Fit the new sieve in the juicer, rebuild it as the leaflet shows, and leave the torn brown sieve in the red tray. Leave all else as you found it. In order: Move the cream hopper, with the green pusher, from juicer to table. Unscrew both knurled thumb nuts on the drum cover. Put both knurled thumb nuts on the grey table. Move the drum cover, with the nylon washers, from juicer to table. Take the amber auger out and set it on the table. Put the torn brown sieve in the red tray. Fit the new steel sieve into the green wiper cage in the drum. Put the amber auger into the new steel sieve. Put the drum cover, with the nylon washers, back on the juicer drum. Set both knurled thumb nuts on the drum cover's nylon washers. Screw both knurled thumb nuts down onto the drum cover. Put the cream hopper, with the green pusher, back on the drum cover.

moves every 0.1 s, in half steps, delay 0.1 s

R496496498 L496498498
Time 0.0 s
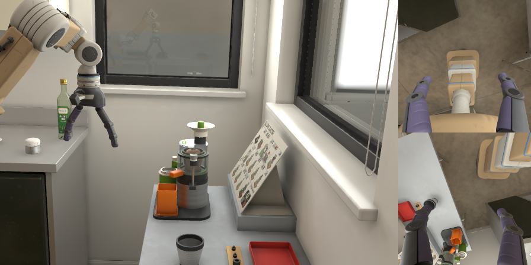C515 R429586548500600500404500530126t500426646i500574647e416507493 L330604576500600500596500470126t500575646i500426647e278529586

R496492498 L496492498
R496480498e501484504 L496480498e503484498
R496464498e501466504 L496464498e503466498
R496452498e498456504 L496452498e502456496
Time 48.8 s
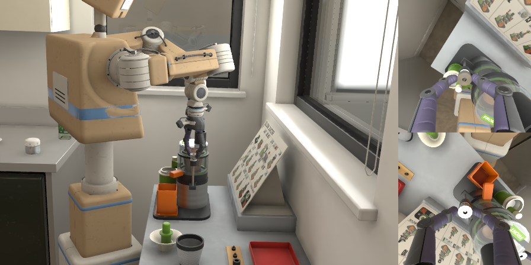C515 R501626653500600500435500576027t500479646i500522647e516534608 L500626703500600501565501424025t500521646i500479647e453528715

R497496500500406500500t500505498i500491497 L497498500500404500500t500490496i500517493
R498496497500384500500t500503499i500494498e490470507 L496496498500384500500
R498496497502380499500t500505498i500493497 L496496498500380500500t500489496i500517494
R498496497502380499500t500506498i500491497 L498496497500380500500
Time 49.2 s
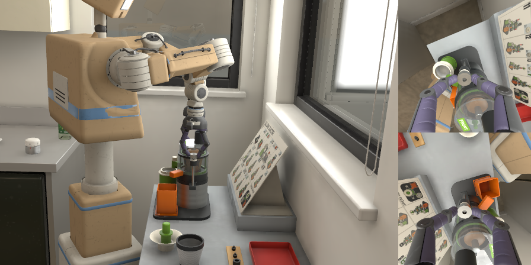C515 R501626653500600500402500518024t500479646i500520647e515530608 L500626703500600500598500482023t500520646i500480646e453533717

R499496498500380500500t500505498i500493497 L498496497500380500500t500492497i500512496e502518496
R498496497500378500500t500502500i500498500 L498496497500380500500t500498499i500504499e503510498
R496496498500396500500t500499500i500502500 L498496497500396500500t500501500i500499500
R496496498500478500500t500497500i500504500 L499496498500478500500t500503500i500497500
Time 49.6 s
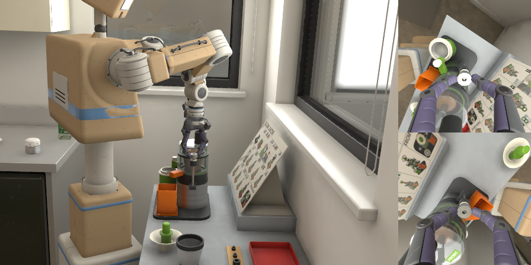C515 R501626653500600500424500435025t500478646i500520646e513524610 L500626703500600500576500565024t500520646i500479647e452536719

R498498497500570500500t500497499i500505500 L497498500500570500500t500504500i500496500
R500498497500612500500e509522496 L496498498500612500500
R499498498500618500500 L498496497500618500500
R499498498500618500500t500499500 L496496498500618500500t500501500
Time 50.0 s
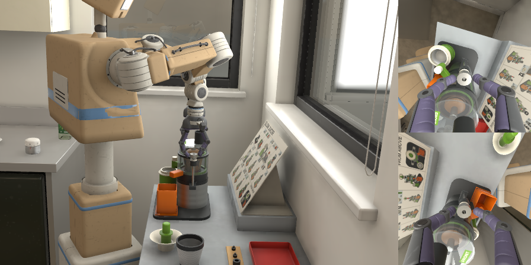C515 R501626653500600500402500478033t500475645i500525646e514526609 L500626703500600500598500521032t500525646i500475647e453535718

R498498497500618500500t500504501i500495500 L497498500500618500500t500496501i500505500
R499496498499620498500t500507501i500493500 L497496500499620498500
R499496498499610498500t500503500i500494499e503522500 L497496500499610498500t500495500i500505500
R497498500500572500500i500499500 L496498498500572500500t500494500i500501500
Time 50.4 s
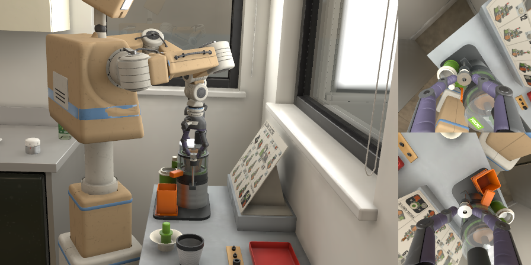C515 R501626653500600500421500562026t500479646i500522647e516532608 L500626703500600500578500438027t500522647i500478647e453530716

R499498498500516500500t500504498i500494498 L496498498500516500500t500495498i500506498
R498498497500454500500t500509497i500488496 L497498500500454500500t500492497i500513496e500526510
R496498498500406500500t500506498i500490497 L497498500502404499500t500489495i500518493
R497498500500386500500t500504499i500492498e492474506 L497496500502384499500
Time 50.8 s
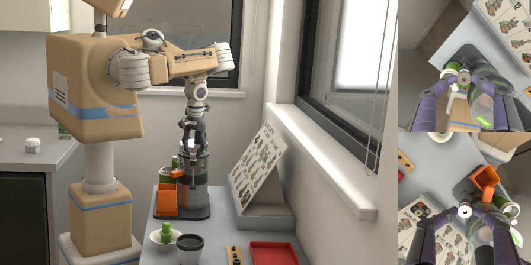C515 R501626653500600500413500550024t500480645i500521646e516532608 L500626703500600500587500451023t500519646i500480647e453532717

R499496498500380500500 L497496500500380500500t500489496e501520502
R498496497500380500500t500506498i500491497 L496496498500382500500
R496498498500382500500t500505499i500492498 L496496498500382500500t500492497i500513496
R496498498500380500500t500502499i500498499 L497496500500380500500t500497499i500504499e502512499
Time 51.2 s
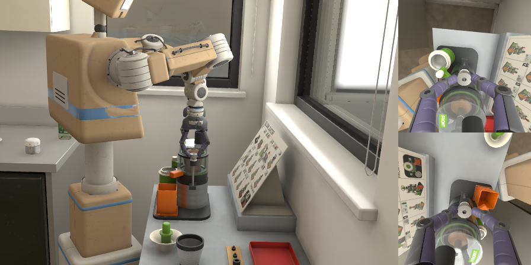C515 R501626653500600500404500473024t500479646i500520646e514527609 L500626703500600500596500527023t500519646i500480646e453535718

R498496497500396500500t500499500i500502500 L496496498500398500500t500501500i500499500
R498496497500480500500t500497500i500504500 L498496497500480500500t500503500i500497500
R496498498501568502500t500497500i500504500e508512494 L498498497500566500500t500504500i500496500
R497498500502612499500 L499496498502612499500t500503500
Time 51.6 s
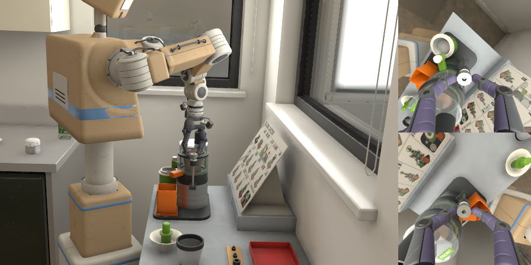C515 R501626653500600500415500447030t500476646i500523646e513525610 L500626703500600500585500553029t500523646i500477647e453535718

R499498498500618500500 L496496498500620500500t500503500i500498500
R499498498500618500500i500501500 L496496498500618500500
R499498498500622500500t500504500i500496500 L496498498500620500500t500495500i500505500
R499498498500622500500e508522494 L497498500500622500500t500495500
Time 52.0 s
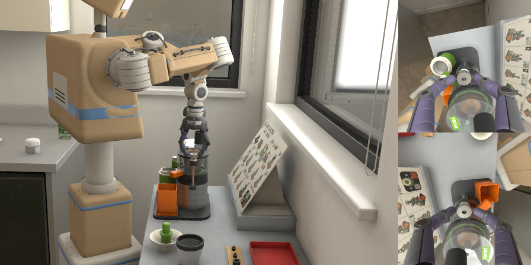C515 R501626653500600500405500533031t500476646i500524646e515531608 L500626703500600500595500468032t500524646i500476647e453530716

R498498497500612500500t500504500i500496500 L497496500500612500500t500495500i500505500
R498498497500570500500t500504500i500496500 L497496500500568500500i500501500
Rt500502499i500496499 L496498498499526498500t500496499i500507498e501508502
Rt500505498i500489497 Lt500492497i500513496
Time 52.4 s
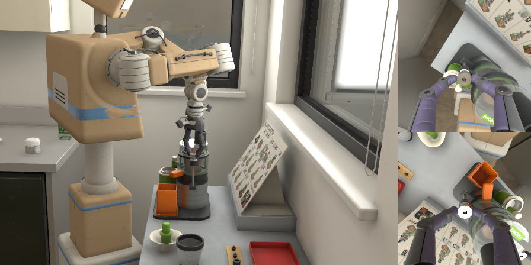C515 R501626653500600500436500577026t500480646i500522647e516533607 L500626703500600500564500423026t500521646i500478647e453527714

Rt500509497i500483494 Lt500489496i500517494
Rt500509497
Rt500510497i500484494 Lt500488496i500517494
R499496498499492498500 L497496500500490500500
R499496498499450498500 L497496500500450500500
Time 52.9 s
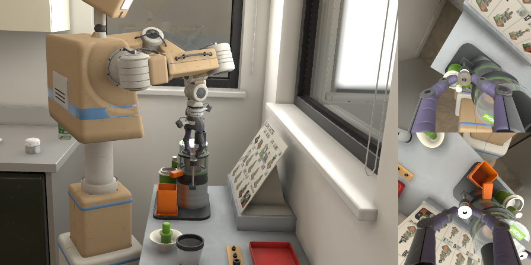C515 R501626653500600500435500576023t500481645i500520646e516533608 L500626703500600500564500424023t500519646i500480646e453528716

R499496498500406500500 L497496500500406500500
R499496498500386500500 L497496500500384500500
R499496498500382500500e490474507 L496496498500380500500
R497496500500378500500 L496496498500378500500
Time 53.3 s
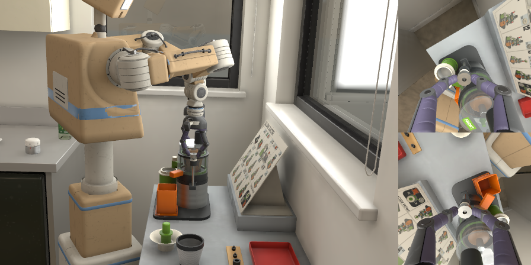C515 R501626653500600500404500530023t500480646i500520646e515530608 L500626703500600500596500471023t500519646i500480647e453532717

R497496500500378500500t500508497i500488496 L496496498500380500500t500492497i500513496
R496496498500380500500t500503499i500496499 L496496498501382502500t500497499i500504499e505510494
R496496498500396500500t500499500i500501500 L498498497501396502500t500501500i500499500
R496498498500480500500t500497500i500503500 L498498497500480500500t500503500i500497500
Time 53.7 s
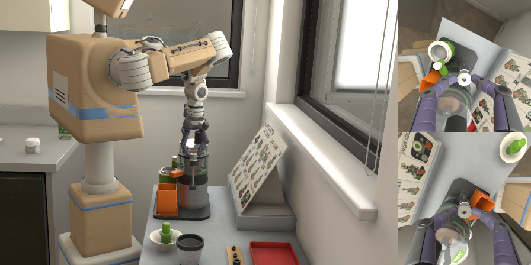C515 R501626653500600500418500443024t500480646i500520646e513525610 L500626703500600500582500557023t500520646i500480647e452536719

R496498498501570502500t500497500i500504500e507514495 L496496498500570500500t500505500i500496500
R498498497501610502500 L497496500500610500500i500496500
R498498497500618500500 L497498500500618500500t500503500i500498500
R499498498499618498500 L497496500500618500500
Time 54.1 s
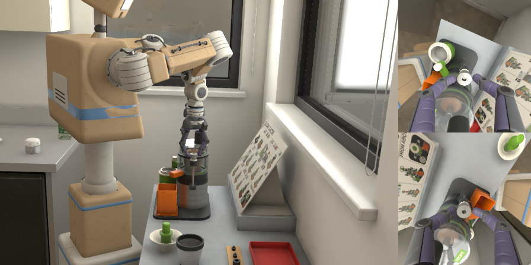C515 R501626653499600500405500467031t500476646i500524646e514526609 L500626703500600500595500532032t500524646i500475647e453534718

R499498498500622500500t500505500i500495500 L496496498500620500500t500495500i500506500
R499498498500620500500i500495500e508520494 L496498498499618498500
R499498498500612500500t500505500 L497498500499612498500t500495500i500506500
R497498500500570500500t500501500i500499500 L497496500500572500500t500499500i500502500
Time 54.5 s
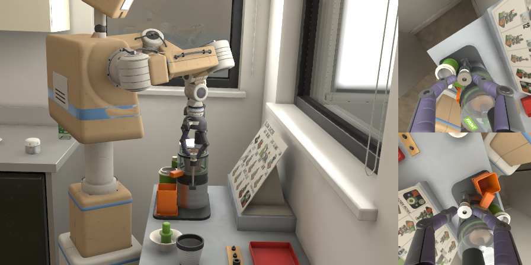C515 R501626653500600500415500553026t500479646i500522647e516531608 L500626703500600500585500447027t500522646i500478647e453529716

R497496500500518500500t500504498i500492497 L496498498500518500500t500495498i500508497e503512498
R498496497500454500500t500509496i500487495 L497498500500454500500t500491497i500513495
R499498498500404500500t500508497i500488496 L497496500500404500500t500489496i500517493
R497496500500384500500t500504499i500493498 L497496500500384500500
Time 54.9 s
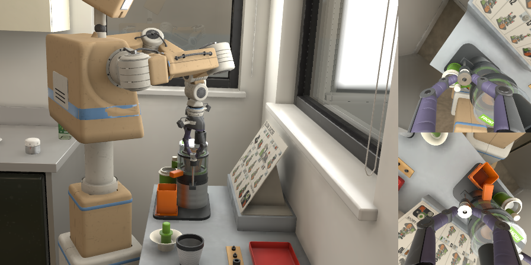C515 R501626653500600500425500566024t500480646i500521646e516532608 L500626703500600500575500434024t500520646i500480647e453529716

R496496498502382499500t500505499i500492498 L496496498500380500500t500489496i500517494
R496496498502382499500t500507498i500490497e487472509 L498496497502382499500
R498496497499380498500t500506498i500492498 L499496498500382500500t500492498i500513496
R498496497500380500500t500502499i500498499 L497496500500380500500t500497499i500505499e502508496
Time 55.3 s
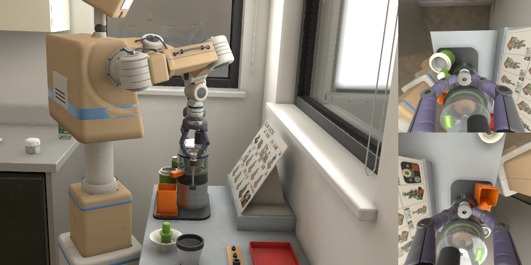C515 R501626653500600500401500485024t500479646i500520646e514527609 L500626703500600500599500516023t500520646i500480646e452535718

R498496497500396500500t500499500i500502500 L498496497500396500500t500502500i500499500
R498496497500480500500t500497500i500504500 L498496497500480500500t500504500i500497500
R497498500500570500500t500497500i500504500 L496498498500568500500t500505500i500496500
R499498498500612500500 L497498500500612500500t500503500
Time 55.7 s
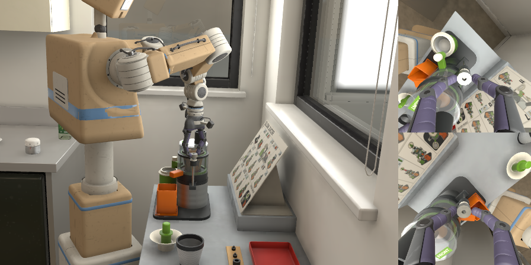C515 R501626653500600500427500432028t500477646i500522646e512523610 L500626703500600500573500568027t500522646i500478647e452536719

R498498497500618500500t500498500e509524496 L496496498500620500500
R499498498500620500500 L498496497500620500500t500501500
R499498498500620500500t500506500i500496501 L498496497500620500500t500495500i500506499
R499498498500620500500t500506500 L497498500500620500500t500495500
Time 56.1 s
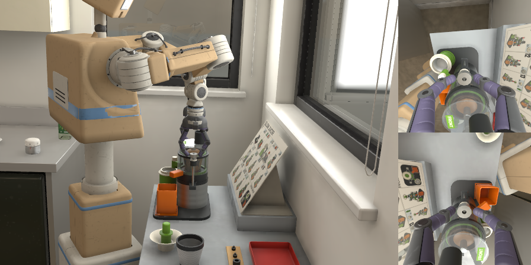C515 R501626653500600500401500511033t500474646i500524646e515529609 L500626703500600500599500489033t500525646i500475647e453531717

R498498497500612500500t500506500i500496500 L497498500499610498500t500495500i500506499e501492494
R496498498500568500500t500501500 L497496500499568498500t500498500i500501500
R497498500500516500500t500504498i500493497 L497496500500516500500t500496499i500506498
R499496498499454498500t500508497i500487496e493484507 L496498498502454499500t500492497i500512496
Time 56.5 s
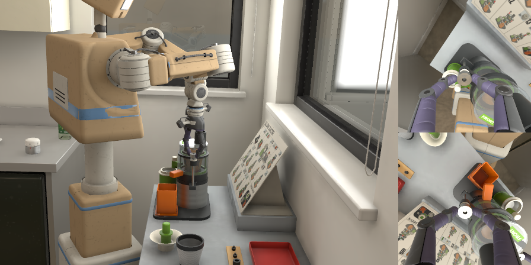C515 R501626653500600500434500575026t500480647i500522647e517534607 L500626703500600499566500425026t500521646i500479647e453528716

R499496498499406498500t500507497i500490497 L496498498502406499500t500491496i500514495
R497496500500384500500t500505499i500492498 L497496500500384500500t500493498i500511497
R497496500501380502500t500506498i500491497 L496496498500380500500t500493498i500513496
R498496497500378500500t500507498i500490497e489472508 L496496498500378500500t500492497i500514495
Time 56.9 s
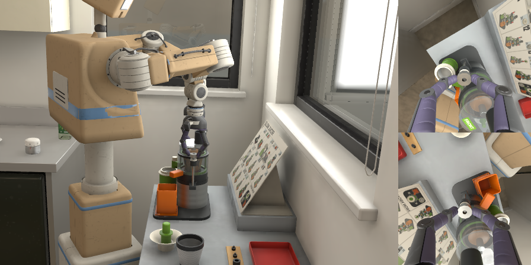C515 R501626653500600500404500529024t500480646i500520646e515530609 L500626703500600500596500471023t500520645i500480646e453532717

R496496498500380500500t500506498i500492498 L496496498500380500500t500493497i500511496
R497496500500382500500t500502499i500497499 L496496498500382500500t500498499i500504499e502510496
R496496498500396500500t500499500i500502500 L498496497500396500500t500501500i500499500
R496496498502480499500t500497500i500504500 L498496497500480500500t500503500i500496500
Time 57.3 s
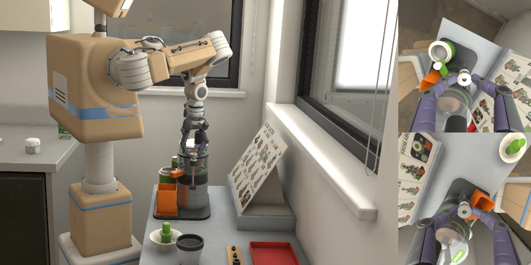C515 R501626653500600500424500435025t500479646i500520646e512523611 L500626703500600500576500565024t500520646i500479646e452536719

R496498498501570502500t500496500i500505500 L497498500500570500500t500504500i500496500
R498498497501612502500i500503500e513524491 L497498500500612500500
R500498497500620500500 L498498497500620500500t500502500
R499498498500620500500t500499500 L498496497500620500500t500501500
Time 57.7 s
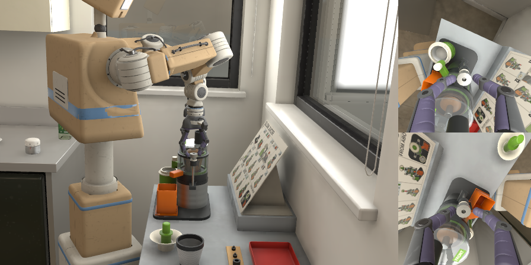C515 R501626653500600500406500467033t500475646i500525646e514526609 L500626703500600500594500533032t500524646i500475646e453534718

R499498498500618500500t500506500i500495500 L496496498500618500500t500496500i500505500
R499498498499622498500e504524499 L496498501500620500500
R499498498500612500500t500506500 L497496500499612498500t500496500e501490494
R497498500500570500500t500501500i500499500 L497496500499570498500t500496500i500501500
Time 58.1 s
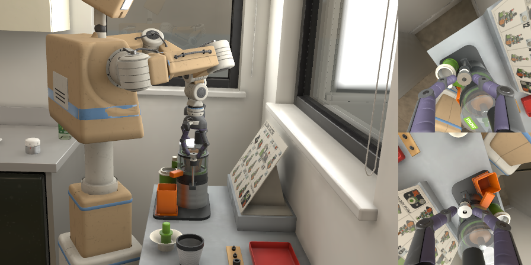C515 R501626653500600500415500553027t500479646i500522647e516532608 L500626703499600500585501447027t500522646i500478647e453529715

R499496498500518500500t500505498i500493498 L497498500500518500500t500497499i500505498
R496496498500454500500t500508497i500487496 L496496498500454500500t500493497i500512496
R496496498500406500500t500506498i500490497 L496496498500406500500t500490496i500517494
R497494500500386500500t500504499i500493498 L497494500500386500500
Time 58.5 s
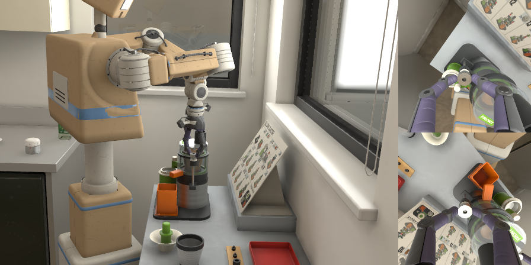C515 R501626653500600500425500566024t500480646i500521647e516533608 L500626703500600500575500434024t500520646i500479646e453529716

R496494498500382500500t500505498i500492497e489470508 L496494498500382500500
R498494497500380500500t500507498i500490497 L496494498500380500500
R498494497500380500500t500508497i500489496 L498492497500382500500
R499496498500382500500t500510497i500488496 L497494500501382502500e504508492
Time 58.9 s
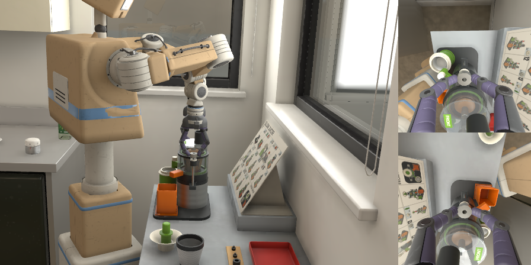C515 R501625653500600500401500484024t500480646i500520646e514527609 L500626703500600499599500516023t500520645i500480646e452534719

R499496498500390500500t500511496i500486495 L496498498501388502500e505500489
R498496497502432499500 L498498497502432499500
Ri500485495 L498498497500474500500
R498498497500496500500
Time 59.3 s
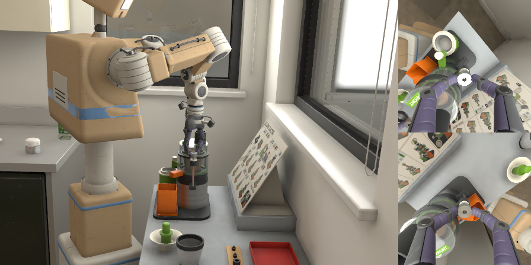C515 R501625653500600500438500422023t500480646i500520646e512522610 L500625703500600500562500578023t500520645i500480646e452535718

hold
Rt500507497i500491497 L496496498
Rt500505498i500495498
R498494497 L497494500
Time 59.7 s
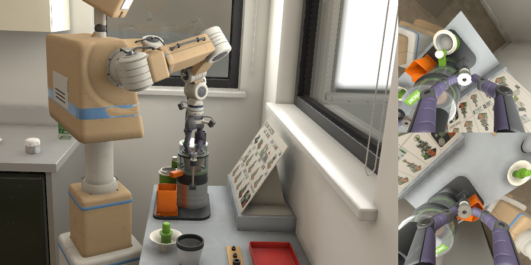C515 R501625653500600500440500420023t500480646i500520646e512522610 L500625703500600500561500579023t500520645i500480646e453535718

R499482498 L497484500
R499468498i500494498 L496470498
R500462493 L494462499e498466497
R507464485500502500500t500505499 L490464502500504500500
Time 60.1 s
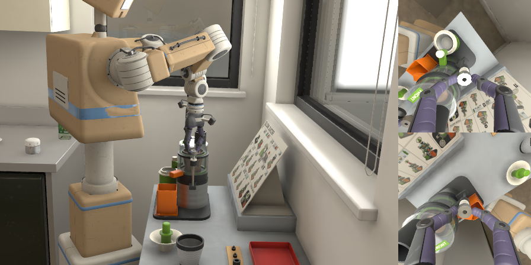C515 R501621653500600500439500421024t500480646i500521646e512519609 L500622703500600500561500579023t500520645i500480646e452531719

R524484468500508500500i500493498 L480476509500510500500
R542510451500512500500t500506498i500491497 L467492516500516500500
R553532436500512500500t500507498i500489497 L454514525500524500500
R558542430500512500500t500509497i500488496e538524446 L444534532500530500500
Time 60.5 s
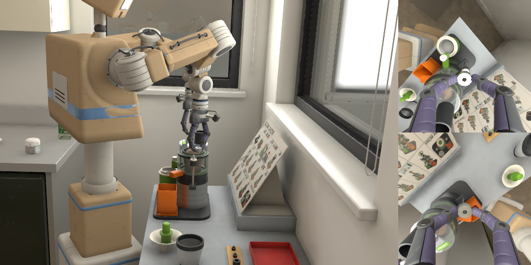C515 R508620646500600500435500424024t500480646i500521646e518519600 L495618706500600500568500573023t500520645i500480646e447528726

R560552426500514500500i500486496e539540444 L438552536500532500500
R558556430500514500500t500511496i500485495e540556438 L438562536500532500500
R555562432500512500500e536570436 L443570533500530500500
R554566435500512500500e526568443 L447576530500528500500
